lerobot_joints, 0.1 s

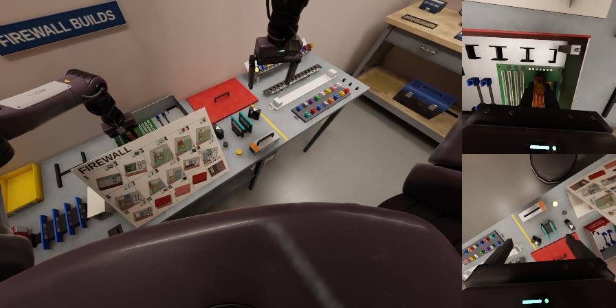R joints 135 28 -132 89 -74 39 142, 536 -203 339, 0 0 -100, 0 100 0, 110. L joints 89 37 -114 56 -68 12 137, 595 353 76, 0 0 -100, -43 90 0, 20. Torso joints 812. Base. Camera 123 -10 665, 48 -8 -87, -17 -99 0
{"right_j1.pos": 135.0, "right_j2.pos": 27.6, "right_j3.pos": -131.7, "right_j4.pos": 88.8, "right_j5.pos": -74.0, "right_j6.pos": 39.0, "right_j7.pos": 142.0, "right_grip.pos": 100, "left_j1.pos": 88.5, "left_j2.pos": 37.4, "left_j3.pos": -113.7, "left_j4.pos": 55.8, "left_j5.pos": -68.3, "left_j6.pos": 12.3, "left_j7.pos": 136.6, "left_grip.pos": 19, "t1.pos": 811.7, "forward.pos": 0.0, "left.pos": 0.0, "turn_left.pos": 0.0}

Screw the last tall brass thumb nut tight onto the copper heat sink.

{"right_j1.pos": 135.0, "right_j2.pos": 27.6, "right_j3.pos": -131.7, "right_j4.pos": 88.7, "right_j5.pos": -74.0, "right_j6.pos": 39.0, "right_j7.pos": 142.0, "right_grip.pos": 100, "left_j1.pos": 87.5, "left_j2.pos": 37.0, "left_j3.pos": -113.7, "left_j4.pos": 55.0, "left_j5.pos": -67.4, "left_j6.pos": 12.2, "left_j7.pos": 136.4, "left_grip.pos": 9, "t1.pos": 811.8, "forward.pos": -0.1, "left.pos": 0.1, "turn_left.pos": 0.0}
